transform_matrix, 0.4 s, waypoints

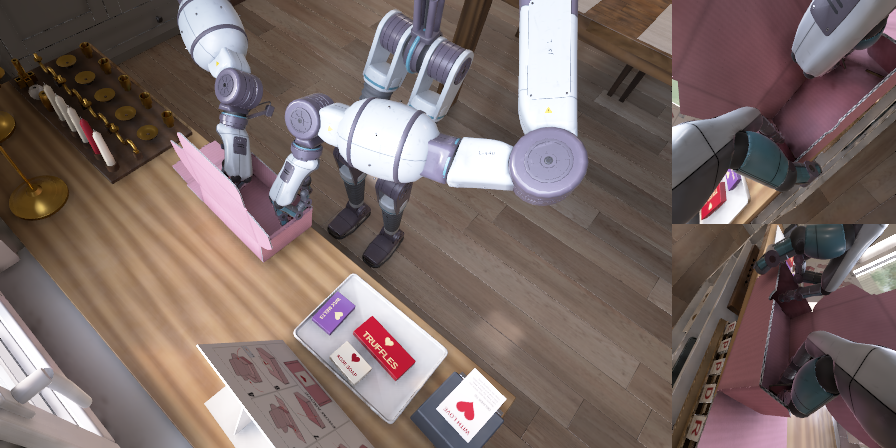R 595 -80 785, 45 -24 -86, 46 89 -1, 0, tips 18 46 152, 28 63 154, 6 66 153. L 511 127 817, -24 31 -92, -96 7 27, 30, tips 66 -29 149, 29 -119 157, 9 -40 83. Camera 956 563 1720, -44 -34 -83, -68 73 6
right matrix: -0.770 0.456 0.446 0.595 0.387 0.890 -0.242 -0.080 -0.507 -0.013 -0.862 0.785; gripper: 0.000; thumb: 0.018 0.046 0.152; index: 0.028 0.063 0.154; middle: 0.006 0.066 0.153
left matrix: -0.151 -0.959 -0.239 0.511 -0.948 0.072 0.312 0.127 -0.282 0.273 -0.920 0.817; gripper: 0.030; thumb: 0.066 -0.029 0.149; index: 0.029 -0.119 0.157; middle: 0.009 -0.040 0.083

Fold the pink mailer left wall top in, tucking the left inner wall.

right matrix: -0.779 0.461 0.426 0.592 0.383 0.887 -0.258 -0.086 -0.497 -0.038 -0.867 0.768; thumb: 0.024 0.068 0.145; index: 0.029 0.049 0.148; middle: 0.006 0.061 0.151
left matrix: -0.145 -0.951 -0.274 0.508 -0.946 0.053 0.319 0.131 -0.288 0.305 -0.908 0.800; gripper: 0.032; index: 0.026 -0.125 0.155; middle: 0.008 -0.041 0.085
